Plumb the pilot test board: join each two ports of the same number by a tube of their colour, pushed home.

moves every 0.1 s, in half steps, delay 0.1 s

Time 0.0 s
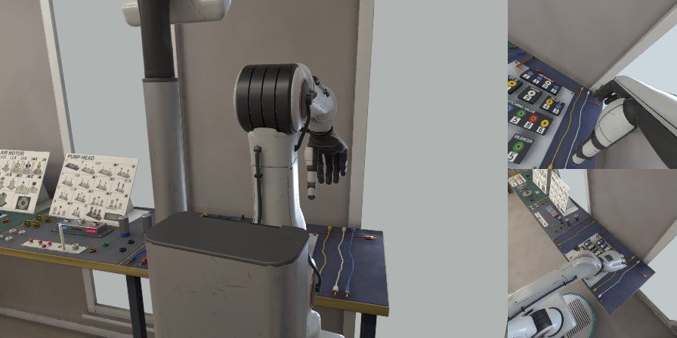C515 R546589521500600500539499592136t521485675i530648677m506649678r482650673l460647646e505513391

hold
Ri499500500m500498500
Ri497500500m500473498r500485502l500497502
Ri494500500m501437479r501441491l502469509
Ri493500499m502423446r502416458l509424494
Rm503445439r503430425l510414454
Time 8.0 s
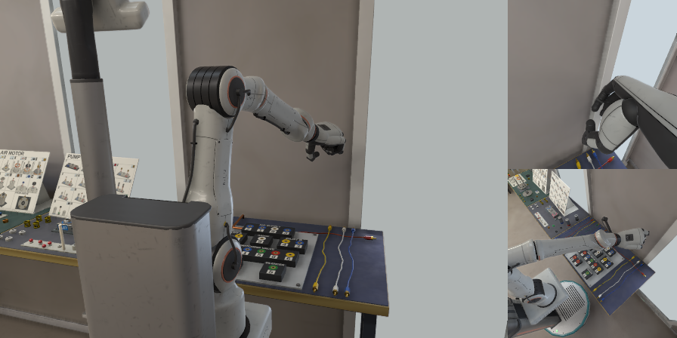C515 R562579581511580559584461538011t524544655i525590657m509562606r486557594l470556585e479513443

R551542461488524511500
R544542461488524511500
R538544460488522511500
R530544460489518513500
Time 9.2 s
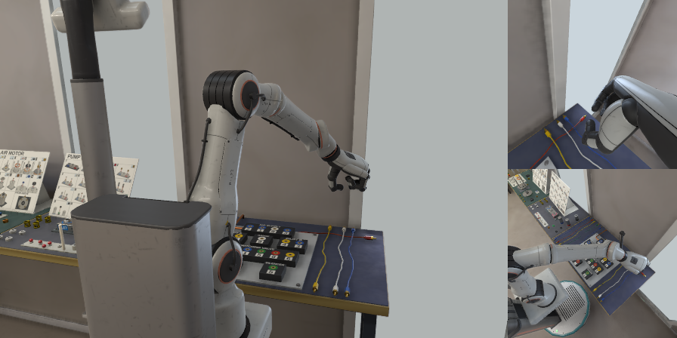C515 R579607559503593537599493510011t524544655i525590657m509562606r486557594l470556585e486515450

R499518486494504508500
R497514488496504507500
R498512490497502505500
R498506492499502502500
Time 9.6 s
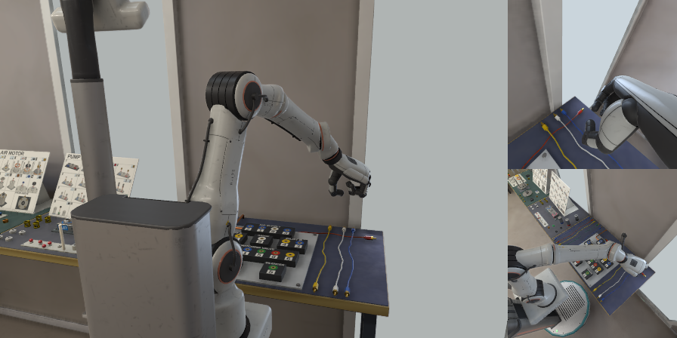C515 R578611556499594533600499507011t524544655i525590657m509562606r486557594l470556585e487516451

R499502494499500502500
R499500496
hold
hold
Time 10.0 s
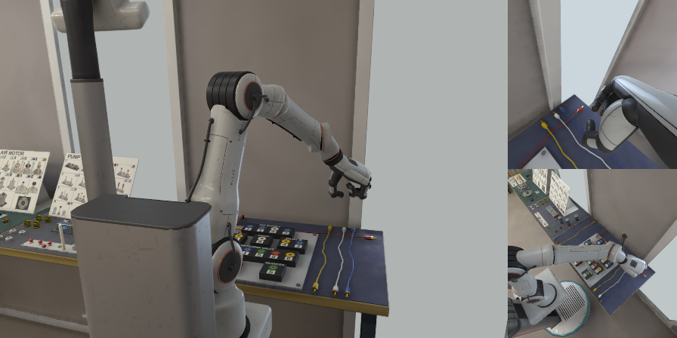C515 R578612555498595532600500507011t524544655i525590657m509562606r486557594l470556585e487516451

hold
hold
hold
R498496499
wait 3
R502514510500500498500
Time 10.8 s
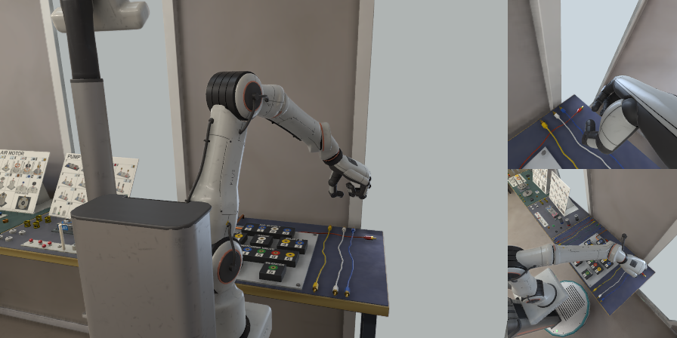C515 R578612555498595532600500507011t524544655i525590657m509562606r486557594l470556585e487516451

R505530521501500496500
R508546535500500492500
R511552545502498491500
R512562553502496489500
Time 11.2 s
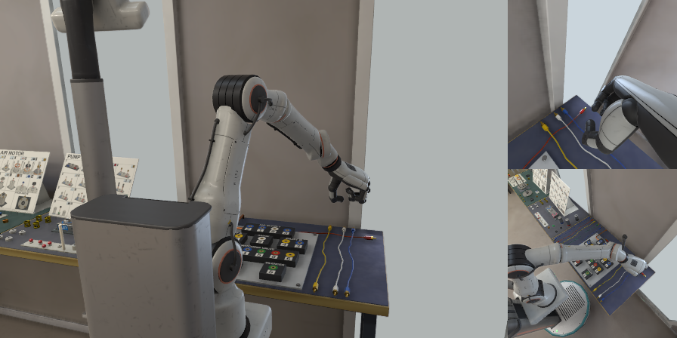C515 R580619561501595532600496507011t524544655i525590657m509562606r486557594l470556585e490517456

R515570554502496489500
R513572556502496489500
R514570558504496489500
R513562555504496489500
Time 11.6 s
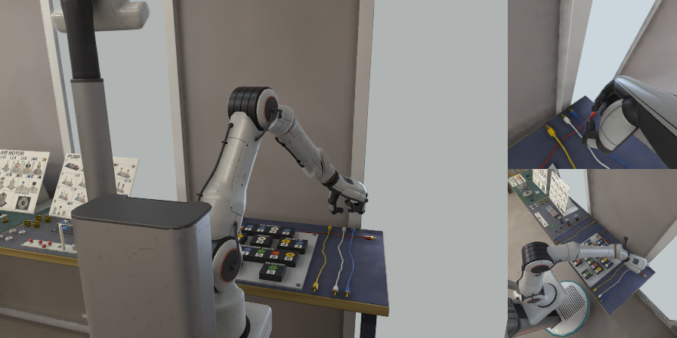C515 R584634573507594532599490511011t524544655i525590657m509562606r486557594l470556585e497524469

R511556547504496489500
R508548533
R505538519503498495500
R502520510
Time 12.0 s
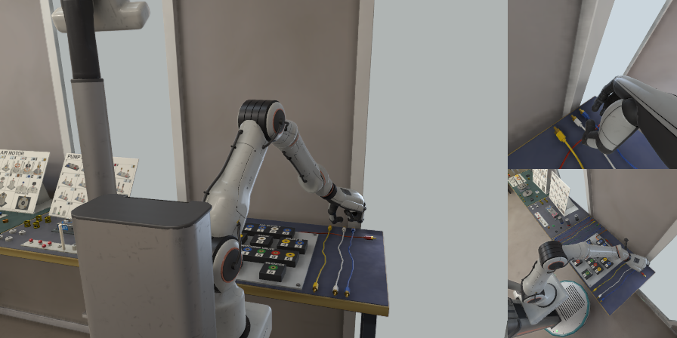C515 R586646582511594533598484513011t524544655i525590657m509562606r486557594l470556585e502533480

hold
hold
hold
hold
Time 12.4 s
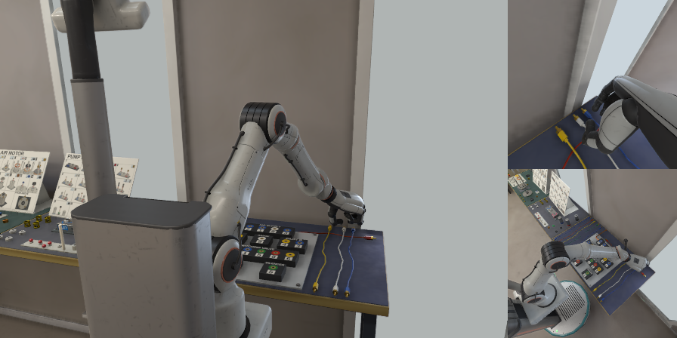C515 R586648583512593534598483513011t524544655i525590657m509562606r486557594l470556585e503535481

R496512511
R495526522502502500500
R494536526
R495534522
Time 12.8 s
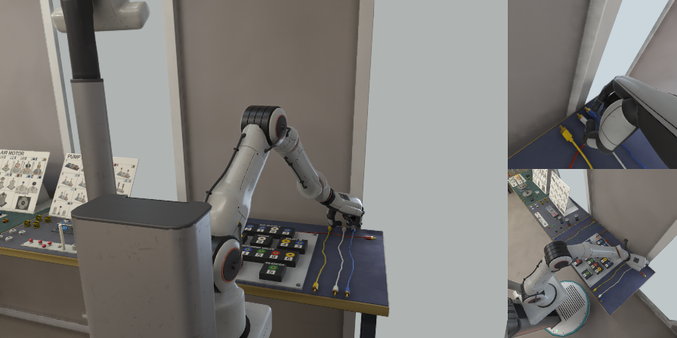C515 R586652586512593534598483512011t524544655i525590657m509562606r486557594l470556585e503537484

R497528515
R498520509
R499510502
hold
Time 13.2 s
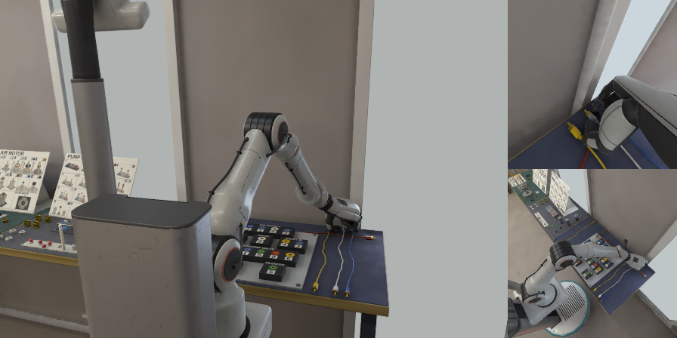C515 R585658590512593535598483512011t524543655i525590657m509562606r486557594l470556585e505541488

R500500498500502500500
hold
hold
hold
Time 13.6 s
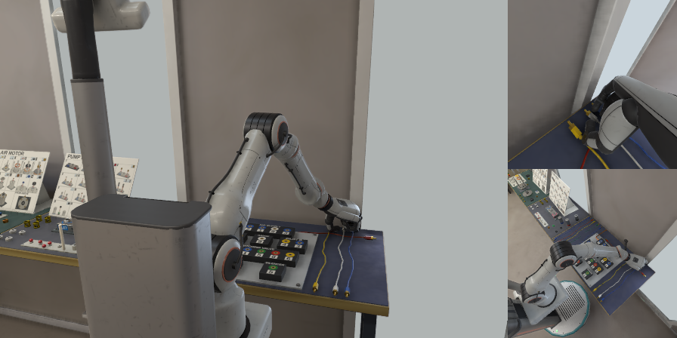C515 R585658589512593534598483512011t524543655i525590657m509562606r486557594l470556585e505542489

R500500498t500504500i500497500
R500502498t500506500i500495500
hold
Ri501495500
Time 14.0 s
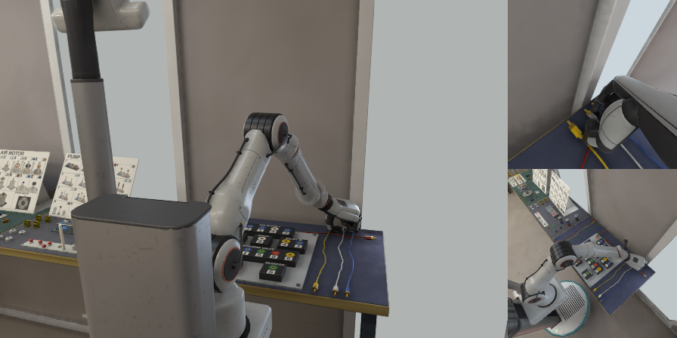C515 R585658589512593534598483512006t524547655i525587657m509562606r486557594l470556585e505542489

R500500500500500500500t500502500i500499500
R500500500500500502500t500502500
R500498498499500504500t500503500i500501500
R500496498499500504500t500504500
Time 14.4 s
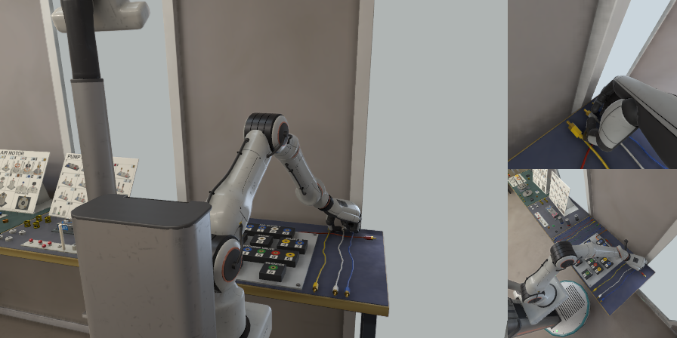C515 R585659589511593534598484512002t524550655i525585657m509562606r486557594l470556585e505542489

R500496500501500504500t500504500
R500498500501500504500t500504500
R500498498499500504500t500504500
R500498498499500504500t500499499
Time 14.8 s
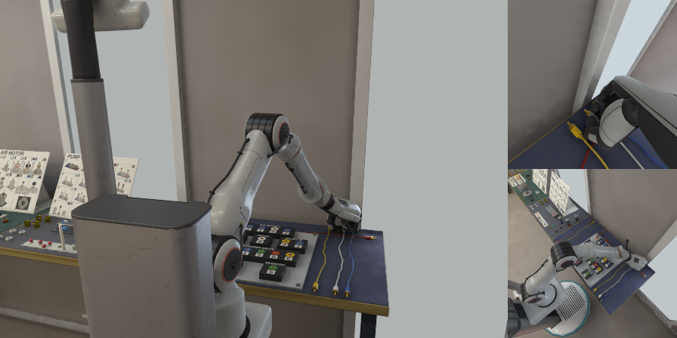C515 R585659590508594534599488512000t524555655i525586657m509562606r486557594l470556585e506542489

Rt501510494i502487494m500500497r500500498l501500498
Rt503522486i504476486m500499495r500500496l501500496
Rt505532479i506469479r500500496
Rm500500495r500500496l501501496
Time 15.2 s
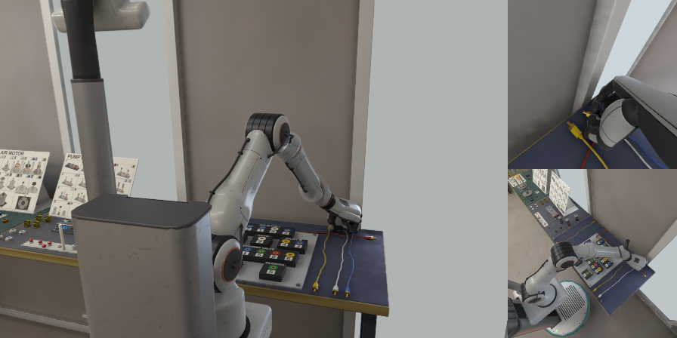C515 R585659590506594534599489512000t525555654i529584657m509561602r486557591l470556582e506542488

Ri503469479m500500495r500500496l501501496
Rt507531479i505468478r500500496
Rt506524485i504475484m500500498
Rt502509496i501491495m500500501r500500501l500500501
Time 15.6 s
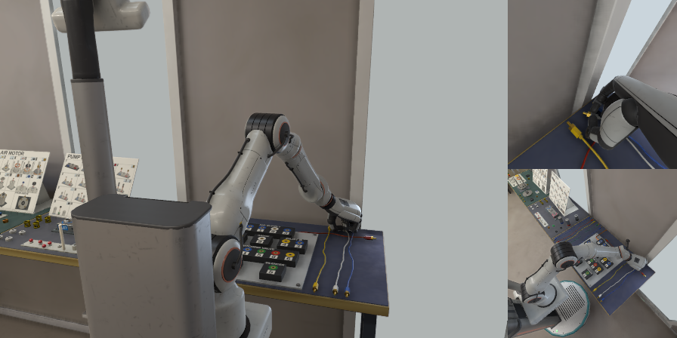C515 R585658590506594534599489512000t522556654i526584658m509561597r486557587l470557578e506542488

Rt501499500i501500500m500500502r500500502l500500502
Rt500498500i501501500r500500502
Rt500497500i501503500
Rt500497500i500504500m500500501
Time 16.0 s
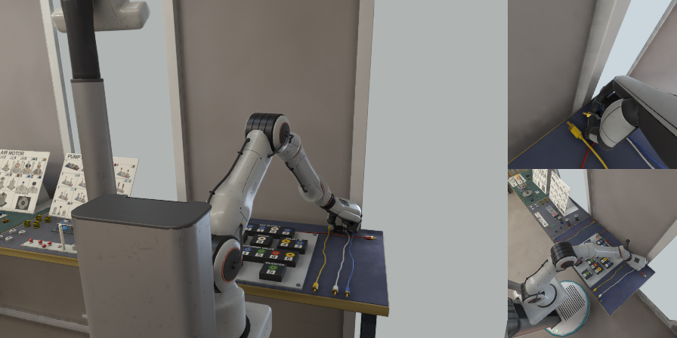C515 R585659590506594534599489512000t523555654i527585657m509561598r487557588l470557579e506542488

Rt500493500i499506500m500500502r500500501l500499501
Rt501493500i499502499m500500504r500500503l500500502
Rt501494500i499500499m500501505l500500502
Rr499500503l500500502
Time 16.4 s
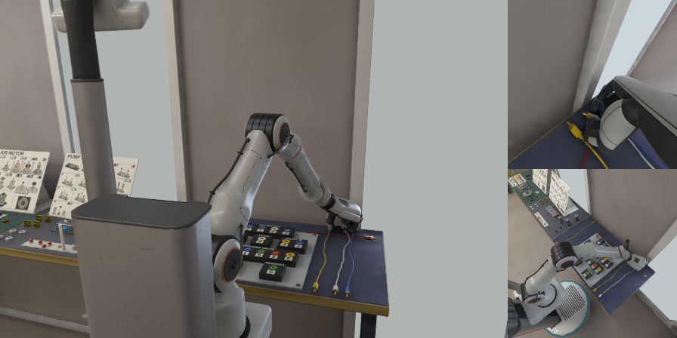C515 R585659590506594534599489512006t523548654i526590657m509561601r487557590l470556581e506542488

Ri499499500m500501503r499500502l500500502
Rr499500502l500500502
Rl501499502
hold
hold
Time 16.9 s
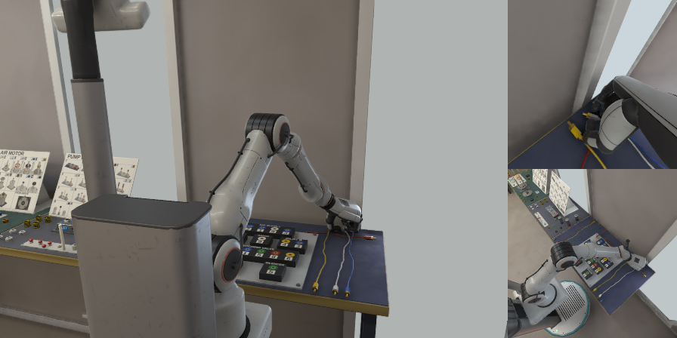C515 R585659590506594534599489512009t524546654i525589657m509562605r486556594l470555584e506542488

hold
R500500498t501504501i501495500
R499502496
Rt500504500i500495500
Rt500503500i500495500
R500500498500500502500i500495500
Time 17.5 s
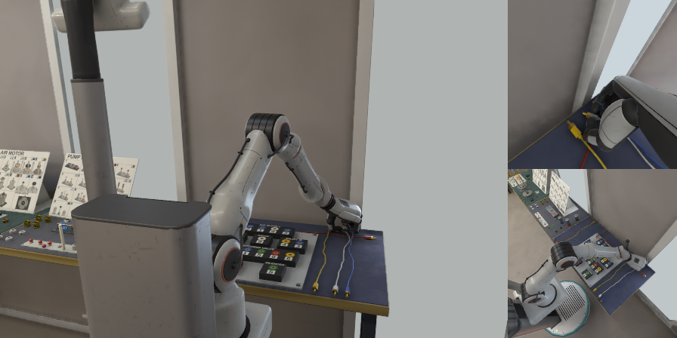C515 R585659589506594534599489512002t524550655i525584657m509562605r486556594l470555584e506542488

R500500500499500504500t500503500i501495500
R500500498499500504500t500504500i501495500
R498502499499500504500t500500499i500499500
Rt501512493i502489493m500500498r500501498l500500499
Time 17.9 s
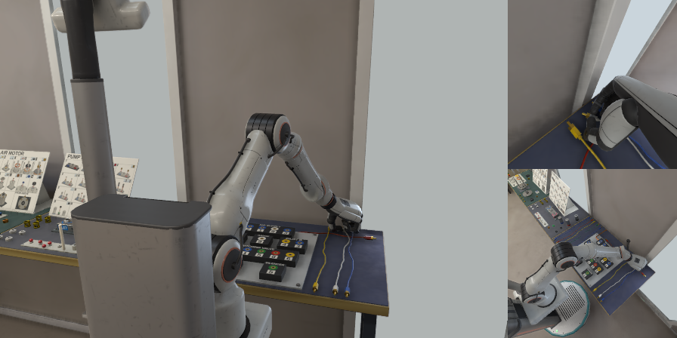C515 R585659589505594533599491512000t524552656i526579658m509562605r486556594l470555584e506542488

R500502498501500504500t503524486i504478485m500499495r500500496l501500496
R500502498499500506500t505533479i507470477r500500496
Rt505532480m500500495r500500496l501501496
Rt505533480i507469477m500500495r500500496l501501496
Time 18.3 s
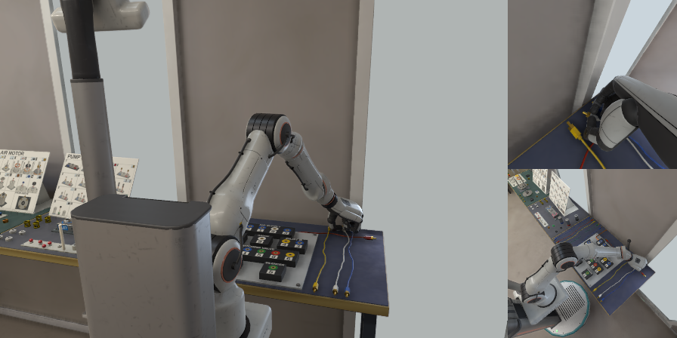C515 R585658589502594533599494512000t525553654i526579657m509561600r486556590l470556581e507542488

Ri507469477r500501496
Rm500500496r500501496l500501497
Rt505532479m500500496r500501496l500501497
hold
